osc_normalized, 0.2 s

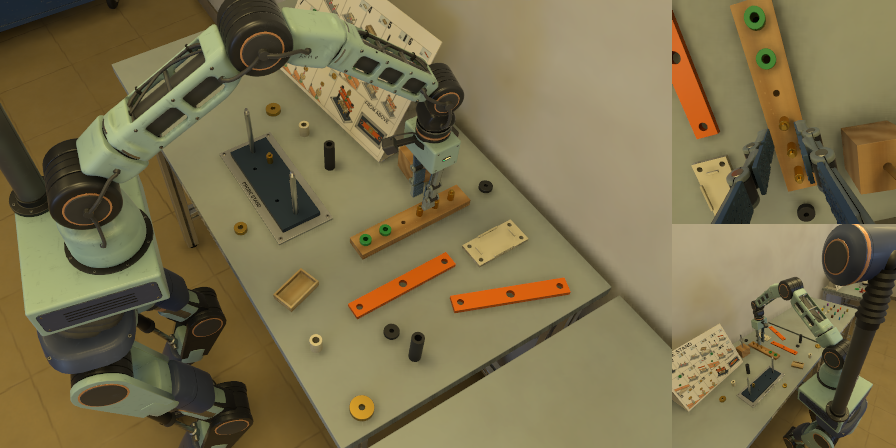R 623 -16 87, -1 0 -100, -19 98 0, 28. Base. Camera 181 -766 1168, 19 55 -81, 94 -34 -1

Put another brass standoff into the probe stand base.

[0.001, -0.002, -0.076, 0.000, 0.000, 0.000, 0.60, 0.000, 0.000, 0.000]
